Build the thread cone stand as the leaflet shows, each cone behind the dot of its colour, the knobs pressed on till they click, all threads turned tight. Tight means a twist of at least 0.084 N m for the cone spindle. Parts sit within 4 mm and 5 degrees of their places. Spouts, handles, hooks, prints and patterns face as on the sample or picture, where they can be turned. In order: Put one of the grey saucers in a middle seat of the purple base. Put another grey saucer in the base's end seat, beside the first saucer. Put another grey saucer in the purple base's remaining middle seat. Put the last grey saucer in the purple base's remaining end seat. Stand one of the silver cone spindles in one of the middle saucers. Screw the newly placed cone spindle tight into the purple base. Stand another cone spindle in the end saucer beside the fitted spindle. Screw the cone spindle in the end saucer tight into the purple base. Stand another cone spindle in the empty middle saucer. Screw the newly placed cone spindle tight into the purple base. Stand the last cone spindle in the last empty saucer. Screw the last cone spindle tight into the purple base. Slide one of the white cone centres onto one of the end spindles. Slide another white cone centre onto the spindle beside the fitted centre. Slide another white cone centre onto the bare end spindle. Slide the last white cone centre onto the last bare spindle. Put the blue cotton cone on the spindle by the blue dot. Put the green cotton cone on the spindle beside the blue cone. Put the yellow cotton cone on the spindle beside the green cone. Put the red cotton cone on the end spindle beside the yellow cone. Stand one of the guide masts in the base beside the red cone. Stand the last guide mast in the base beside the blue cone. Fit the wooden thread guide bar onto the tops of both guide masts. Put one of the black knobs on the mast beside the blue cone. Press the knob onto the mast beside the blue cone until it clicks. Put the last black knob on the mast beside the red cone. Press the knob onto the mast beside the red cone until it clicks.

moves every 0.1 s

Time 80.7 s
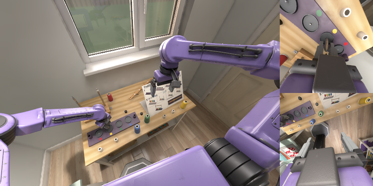C550 R529596326500600500595500531094e605540290 L439681316500600501463501407022e394573268

L500500500499430500500
L500500500500430500500e510488506
L499500500500430500500
L499500500500430500500e511488506
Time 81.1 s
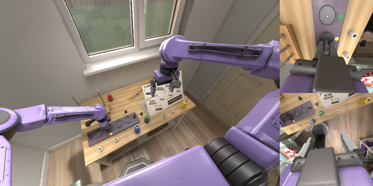C550 R529596326500600500595500531094e605540290 L439681316500600500542500409022e398569271

L500499500500430500500
L500499500500430500500e515485507
L500500500500430500500
L500500500500430500500e517486507
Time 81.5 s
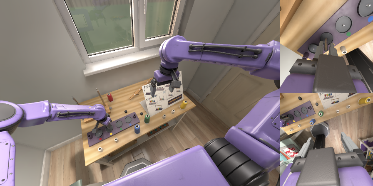C550 R529596326500600500595500531094e605540290 L439682316499600500595500468022e403564273

L500500500500430500500
L500499500500430500500
L500500500500430500500e523485507
L500500500500430500500
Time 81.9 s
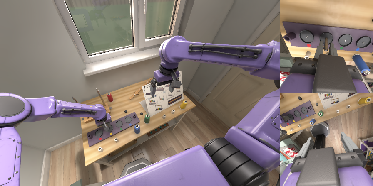C550 R529596326500600500595500531094e605540290 L439682316500600500588501547022e410559276

L500500500500431500500
L500500500500431500500e525487505
L500499500500430500500
L500500500500430500500
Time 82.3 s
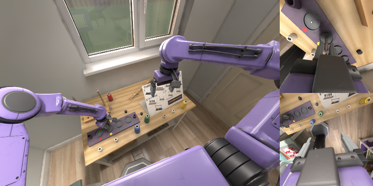C550 R529596326500600500595500531094e605540290 L439681316500600499527501596022e419555278

L500499500500430500500
L500500500501431500500e526492503
L500499500501431500500
L500500500500431500500
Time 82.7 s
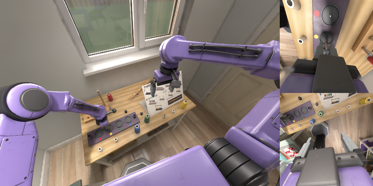C550 R529596326500600500595500531094e605540290 L439681316500600500458500591022e428552279

L499500500500430500500e532496503
L500500501500442500500
L500500500500464500500
Le511499500
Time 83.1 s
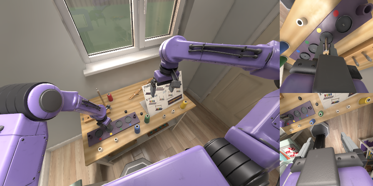C550 R529596326500600500595500531094e605540290 L439682316501600500409500541022e436551280

hold
hold
hold
hold
L500500500500500500478
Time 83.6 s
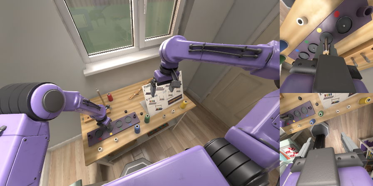C550 R529596326500600500595500531094e605540290 L439681316501600500408501540022e438550280

hold
hold
hold
L500500500500504500500
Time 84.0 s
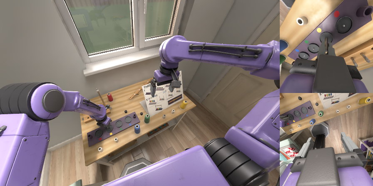C550 R529596326500600500595500531094e605540290 L439681316501600500408500540011e438550280

L500500500500523500500
L500500500500544500500
L500500500500560500500
L500500500500567500500e475503499
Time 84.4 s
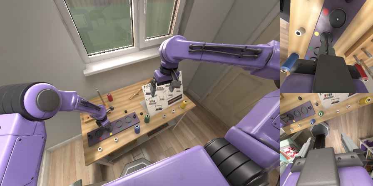C550 R529596326500600500595500531094e605540290 L439681316500600500438500579011e435551280

L500500500500569500500
L500500500500570500500
L500500500500570499500
L500500500500570499500e470508496
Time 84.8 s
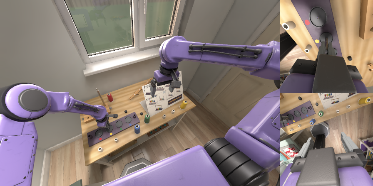C550 R529596326500600500595500531094e605540290 L439682316500600500515500599011e427552279

L500500500500569500500
L500500500500569500500e469512495
L500500500499569500500
L500500500499569500500
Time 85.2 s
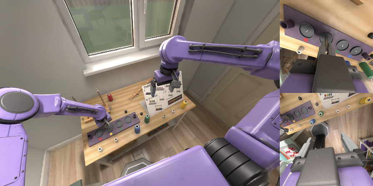C550 R529596326500600500595500531094e605540290 L439682316500600500582500557011e417555277

L500500500499570500500e471516493
L500500500499570500500
L500500500499570500500
L500500500500569500500e476517492
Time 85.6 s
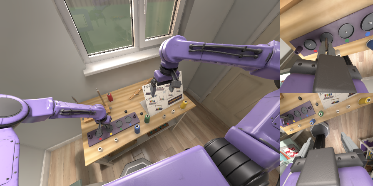C550 R529596326500600500595500531094e605540290 L439682316500600500598500480011e409560275

L500500500500569500500
L500500500500570500500
L500500500500570500500e481517492
L500500500500570500500
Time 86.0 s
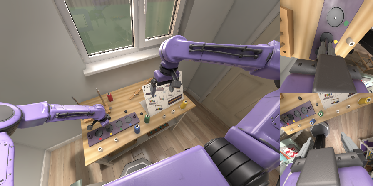C550 R529596326500600500595500531094e605540290 L439682316500600500553500415011e402565272

L500500500500570500500
L500500500500570500500e487515493
L500500500500570500500
L500500500500570500500e488516493
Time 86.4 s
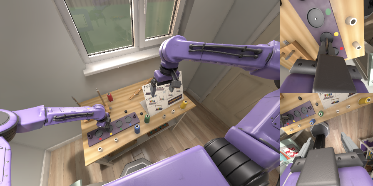C550 R529596326500600500595500531094e605540290 L439681316500600500475500403011e397570270

L500500500500570500500
L500500500501570500500
L500500500500570500500e492511494
L500500500500570500500
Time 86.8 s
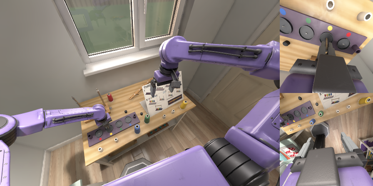C550 R529596326500600500595500531094e605540290 L439682316500600500412500452011e394574268

L500500500500570500500e492514494
L500500500500570500500
L500500500500570500500
L501500500500570500500e494510494
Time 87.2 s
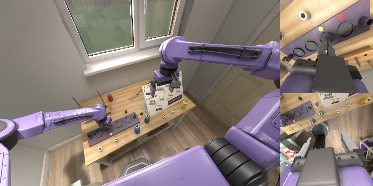C550 R529596326500600500595500531094e605540290 L439682316500600500405500530011e392579266

L501500500500570500500
L500500500500566499500
L500500500500547499500
L500500500500526500500
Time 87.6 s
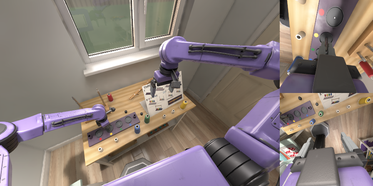C550 R529596326500600500595500531094e605540290 L439682316500600500445500583011e390581265

hold
hold
hold
hold
L501500500500500500511
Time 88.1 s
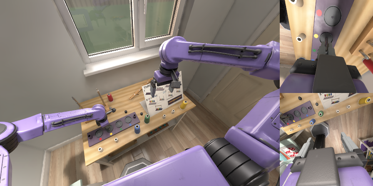C550 R529596326500600500595500531094e605540290 L439682316500600500449500586011e390581265

hold
hold
hold
L500500500500487500500e499502499
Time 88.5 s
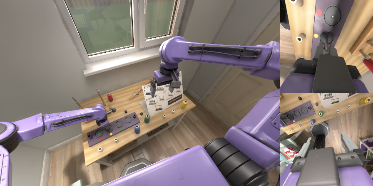C550 R529596326500600500595500531094e605540290 L439682316500600500449500586022e390581265

L500500500500465500500
L499500500500445500500
L500499500500434500500e503492503
L500500500500430500500
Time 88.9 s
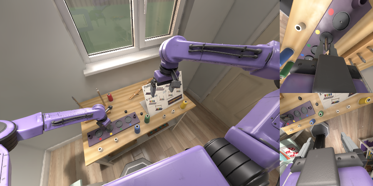C550 R529596326500600500595500531094e605540290 L439682316500600500414500550022e391579266

L500499500500429500500
L500500500500429500500e505489504
L500500500500429500500
L500500500500429500500e505492504
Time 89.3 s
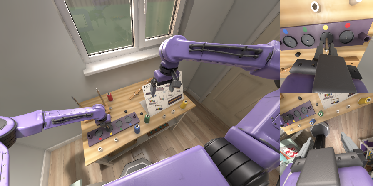C550 R529595326500600500595500531094e605540290 L439681316500600500404500471022e393576267

L499499500500429500500
L500500499500429500500
L499500500500429500500e509487506
L500500500500429500500
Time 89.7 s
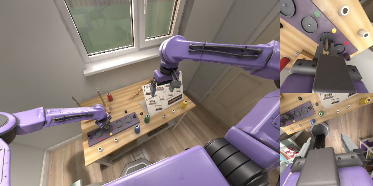C550 R529596326500600500595500531094e605540290 L439682316500600500456500410022e396572269

L500500500500428500500e510488506
L500500500500428500500
L500500500500429500500e513487507
L500499500500429500500
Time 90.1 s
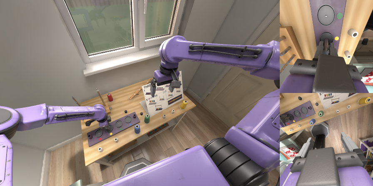C550 R529596326500600500595500531094e605540290 L439682316500600500527500404022e400568271

L500499500500429500500e515486507
L500500500500429500500
L500500499500429500500
L499500499500429500500e520485507
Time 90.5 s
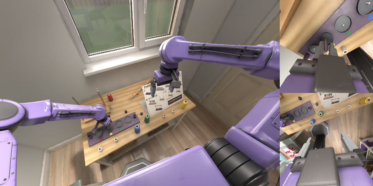C550 R529596326500600500595500531094e605540290 L439682316499600500593501464022e405562274

L500499500500429500500
L500499500500429499500
L500500500500429499500
L499500500500429500500e526487506
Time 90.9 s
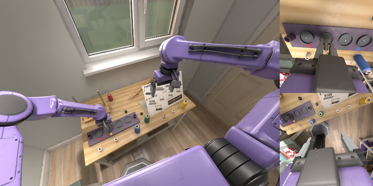C550 R529596326500600500595500531094e605540290 L439682316500600500590500544022e413557276

L500500500500429500500
L500500500500429500500
L500500500500429500500
L500500500500429500500e526492504
